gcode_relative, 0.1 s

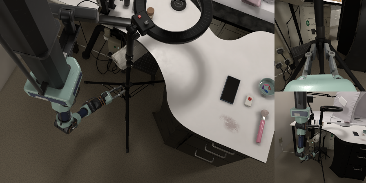R 278 -194 400, 73 -69 0, -69 -73 -1, 26. Base. Camera -360 -362 2230, 34 3 -94, 25 -97 6

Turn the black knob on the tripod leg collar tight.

G91 G1 X0.0 Y0.0 Z0.0 A-0.1 B0.2 C0.0 S0.0
